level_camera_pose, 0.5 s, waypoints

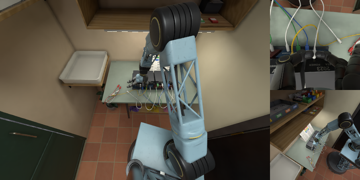R 54 798 579, -8 100 0, -100 -8 2, 3, tips 0 -15 157, 30 124 157, 0 11 160, -30 124 158. Base. Camera 900, 0 83 55, 100 0 0
R513700395492600500400492502003t500500500i500500500m500500500r500500500 B500500500

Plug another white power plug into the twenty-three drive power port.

R513700397491600498400491502000t500517489m500473480r500501500
